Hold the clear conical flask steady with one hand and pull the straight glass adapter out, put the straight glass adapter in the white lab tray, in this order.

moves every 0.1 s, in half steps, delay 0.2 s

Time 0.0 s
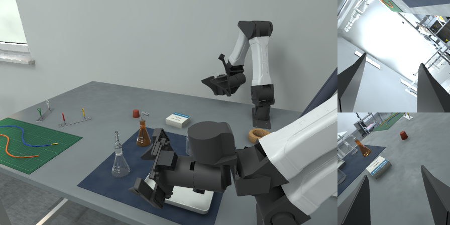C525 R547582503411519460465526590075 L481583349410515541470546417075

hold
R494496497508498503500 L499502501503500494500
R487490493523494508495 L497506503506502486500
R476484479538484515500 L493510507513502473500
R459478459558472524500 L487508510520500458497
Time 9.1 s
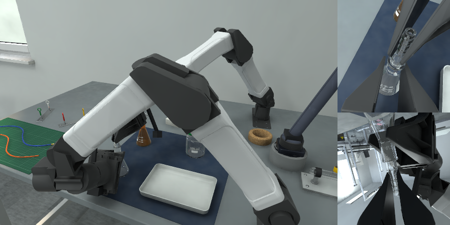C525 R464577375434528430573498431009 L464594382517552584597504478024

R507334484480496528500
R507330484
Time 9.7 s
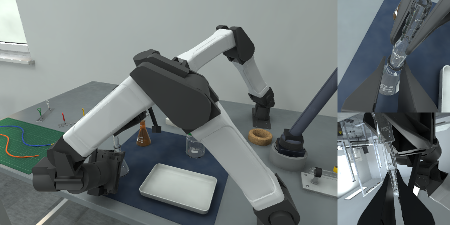C525 R464568375433523429573499431009 L464594382517552584597503478024

hold
R517430503501500510500 L504514499496500499500
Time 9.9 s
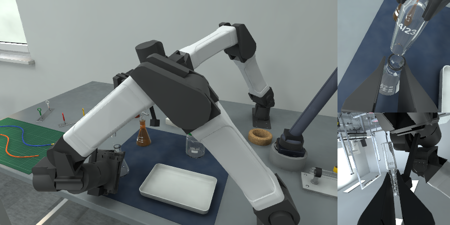C525 R464562375433519429573500431009 L464594382517552584597503478024

R528420514514500511500 L500500500500500500512
R552422521538494515500 L499496501
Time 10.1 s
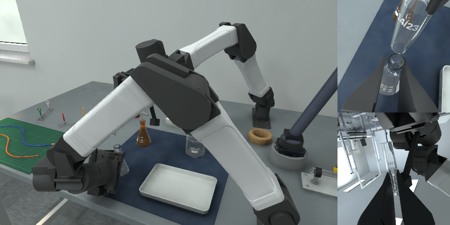C525 R464562375433519429573500431009 L464594382517552584597503478024

R576434520562482522500 L499496501500500500517
R586486501582464525500
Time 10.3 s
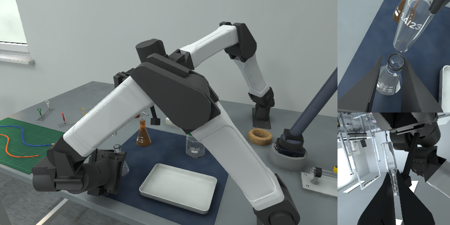C525 R464562376433521429573502431009 L464594382517552584597503478036

R589552481598448524500 L499496499500500500510
R589602467605436522500 L496494490497500500500
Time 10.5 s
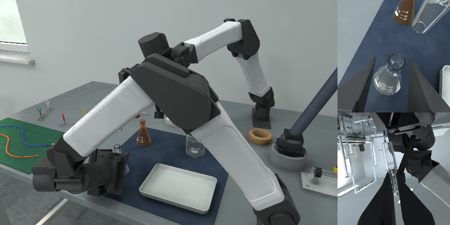C525 R469559377434528430575512435009 L464594382518552584597503478050

R590632463610428522500 L491492475496500499500
R588642463609420524500 L487482451
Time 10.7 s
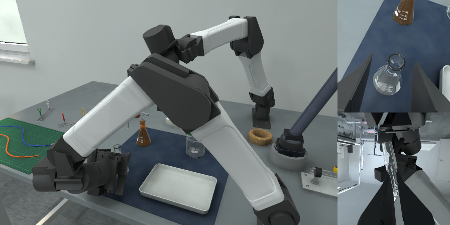C525 R475559374440537429580529447009 L464594382517552584597503478060

R586646464610416525500 L480474424496498499500
R590636471609414527500 L476470397494494497500
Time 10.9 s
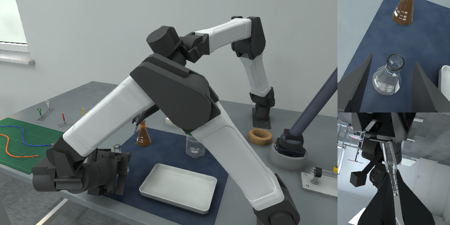C525 R481564369449548429584543468009 L464593381518552584597503478060

R588616477606412529500 L481472383496492493500
R586596484603412532500 L487476380496490490500
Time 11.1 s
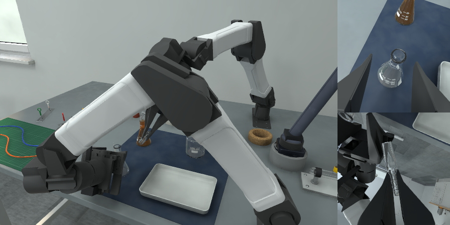C525 R487574365459562433586551495009 L461590376515552584598505479060

R579584494602412534500 L493478388497490492500
R565582505603412532500 L498482402497490492500
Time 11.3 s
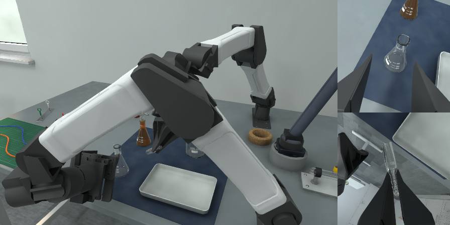C525 R494581362467574441580555523009 L458587367511553584598506483060

R547586515602416531500 L504486419499492493500
R526600520591426528500 L508492441
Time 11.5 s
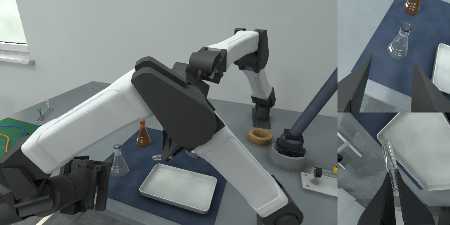C525 R500585359472582450569553549009 L456584359508553585599506488060

R511610525575438524500 L508500460499498493500
R503602525 L507504476
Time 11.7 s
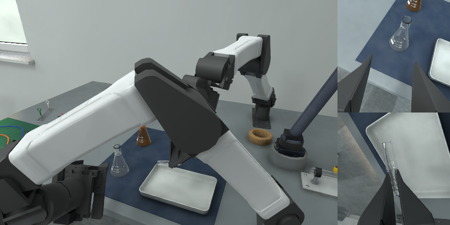C525 R503590358473589462554546570009 L456582353505553585599505491060

R496586521535472513500
R496574513
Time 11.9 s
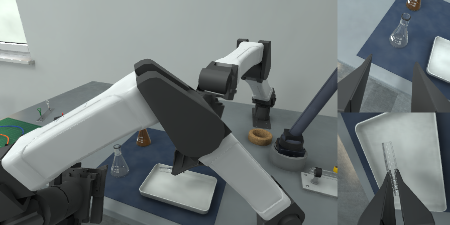C525 R505596358473592473542537583009 L456581350504553585600505492060

R493564501
R493552496
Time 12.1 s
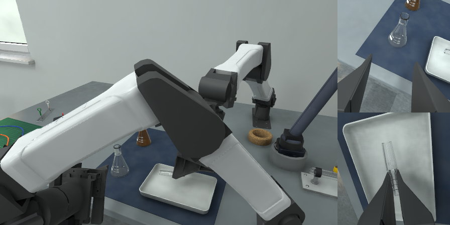C525 R505600361473594479536530588009 L457581350505553585600504492060

R493544493
R496542496506496503500
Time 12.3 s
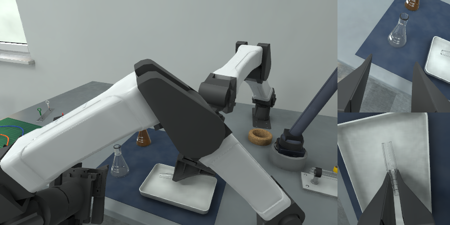C525 R505603361473594480534528590009 L457581350505552585600504492060

hold
hold
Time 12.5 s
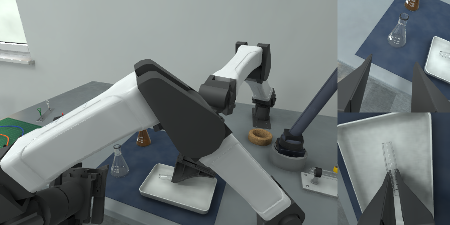C525 R504604361472594480534529589009 L457581350505552585600504492060

hold
R499540499
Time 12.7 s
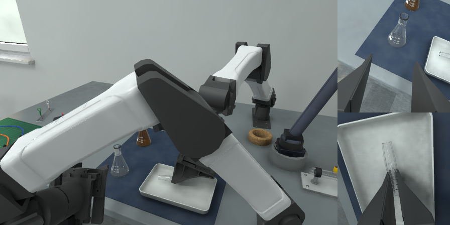C525 R504604361472594480534529589009 L457581350505552585600504492060

R499546499
R499550499
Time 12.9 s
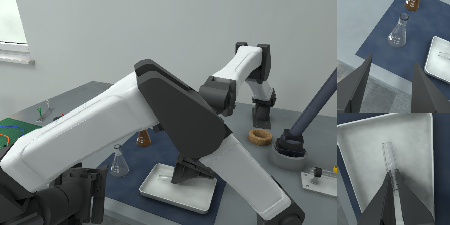C525 R504604361472594480534529590009 L457581350505552585600504492060

R497552500
hold
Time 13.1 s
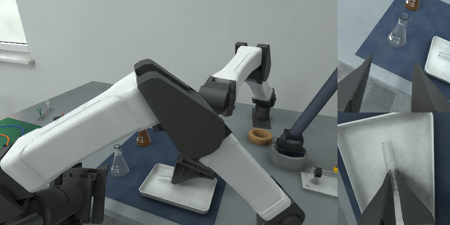C525 R504604360472594480534529589009 L457581350505552585600504492060

hold
R499544501507496501507
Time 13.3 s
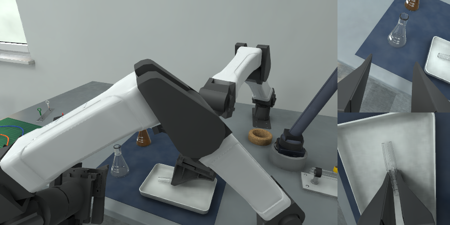C525 R504605360472594480533530589009 L457581350505552585600504492060

hold
R503544508510498499510
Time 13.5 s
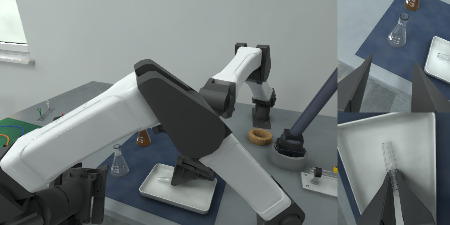C525 R504605360471594479533530589013 L457581350505552585600504492060

R504528510
R509508517513498496505
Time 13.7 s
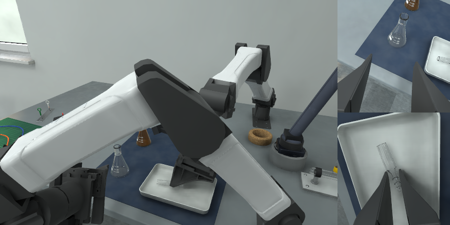C525 R503605359470593477532532589025 L457581350505553585600504492060

R509474517510500499500
R513438518506500500505
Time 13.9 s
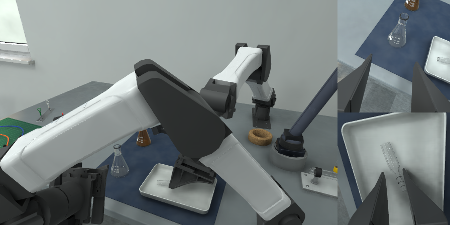C525 R503604358470592476532533589031 L457581350505553585600504492060

R513410516501500504500
R513386516499500504505
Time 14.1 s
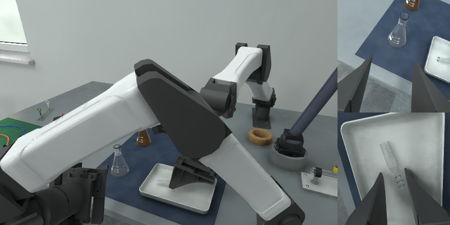C525 R504604359471593478532531589036 L457581350505553585600504492060

R517360514496502507500
R517338511492502509504
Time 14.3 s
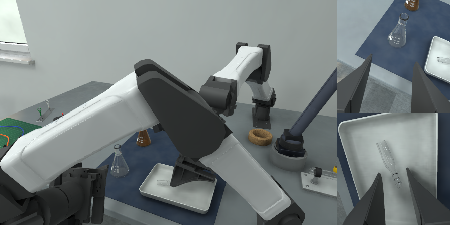C525 R504603360472594480532529590041 L457581350505553585600504492060

R520340514
R523358520494504506505
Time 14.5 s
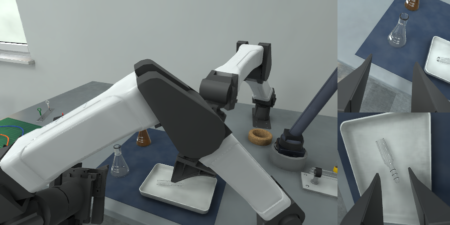C525 R505597361472594480532529590045 L457581350505553585600504492060

R524392524499504504500
R521420524
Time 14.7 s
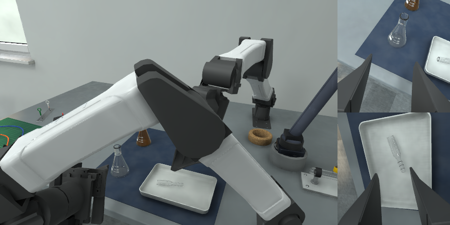C525 R505587361470593477532532589050 L457581350505553585600504492060

hold
hold
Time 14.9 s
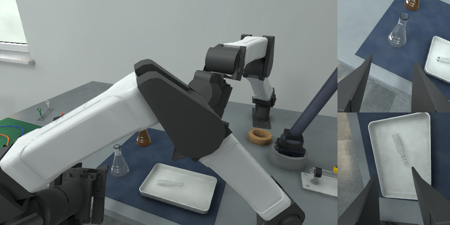C525 R506581361469592476532534589050 L457581350505553585600504492060

hold
R510456507
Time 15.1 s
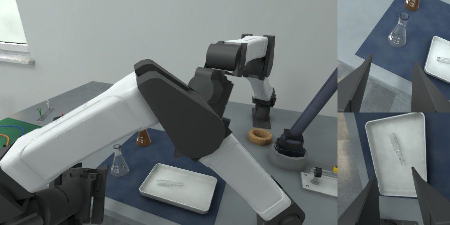C525 R507581363470593478532531589050 L457581350505553585600504492060

hold
hold
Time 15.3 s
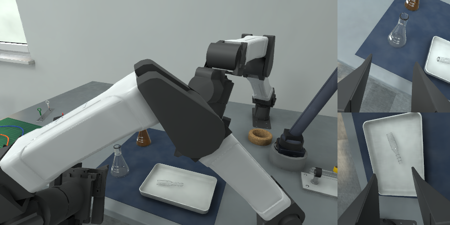C525 R507581363471593479533530589050 L457581350505553585600504492060

hold
hold
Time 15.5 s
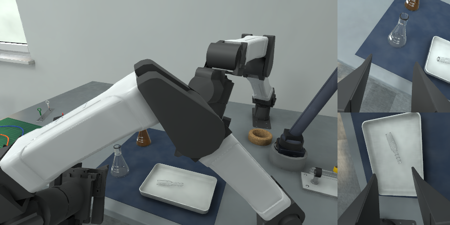C525 R507581364471593479533530590050 L457581350505553585600504492060

hold
hold
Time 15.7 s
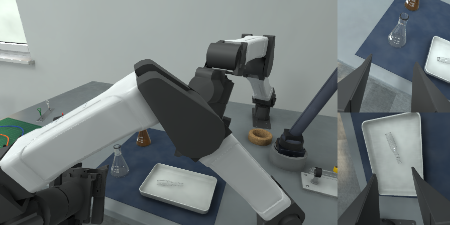C525 R507581364471594479533530590050 L457581350505553585600504492060

hold
hold
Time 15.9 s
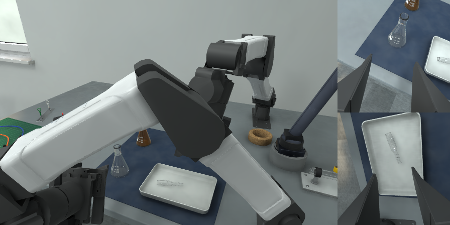C525 R507581364471594479533530590050 L457581350505553585600504492060

hold
hold
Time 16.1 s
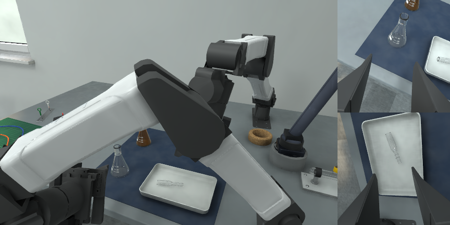C525 R507581364471594479533530590050 L457581350505553585600504492060

hold
hold
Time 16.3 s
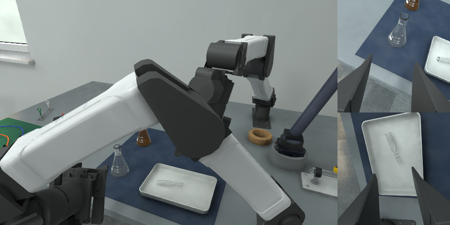C525 R507581364471593479533530590050 L457581350505553585600504492060

hold
hold
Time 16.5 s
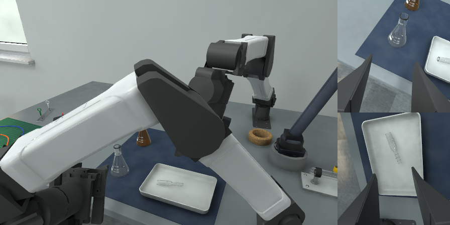C525 R507581364471593479533530590050 L457581350505553585600504492060

hold
hold
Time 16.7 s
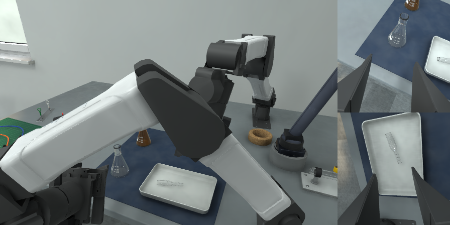C525 R507581364471593479533530590050 L457581350505553585600504492060

hold
hold
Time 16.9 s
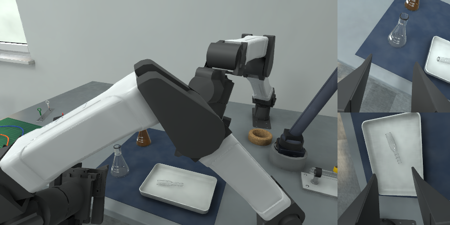C525 R507581364471593479533530590050 L457581350505553585600504492060

done
